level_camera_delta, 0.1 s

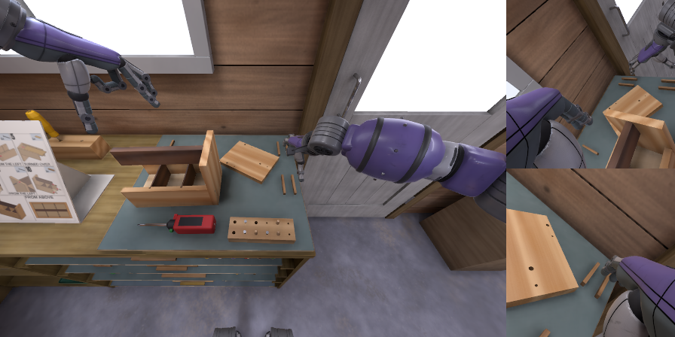R 136 429 399, 0 100 0, -15 0 99, 96, tips 15 -36 107, 21 130 107, 4 130 108, -12 131 105. L -237 167 286, 0 100 0, -59 0 -81, 96, tips 15 12 123, 24 -102 126, 6 -106 125, -10 -41 66. Base. Head 1 49. Camera 502, 0 75 66, 100 0 0

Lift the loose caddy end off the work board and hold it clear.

R475499510500519500500t500500500i500500500m500500500r500500500 L500500500500500500500t500500500i500496498m500500499r500500500 B500500500
